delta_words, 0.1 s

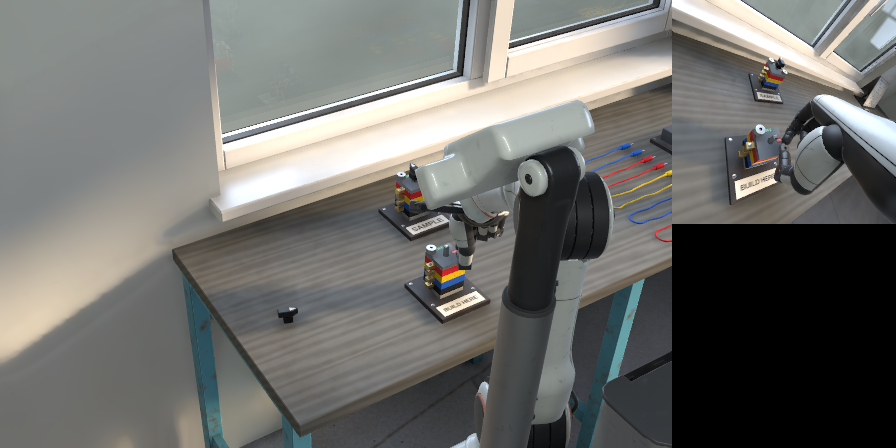R 248 1034 1317, 1 100 4, 15 -5 99, 3, tips 20 49 154, 25 83 157, 9 64 89, -14 61 80, -31 59 72. Base. Camera 1128, 0 59 81, 100 0 0

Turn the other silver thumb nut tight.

R near 1 cw 4 close 3t506513494i503485491m500500500r500500500l501500500 B500500500
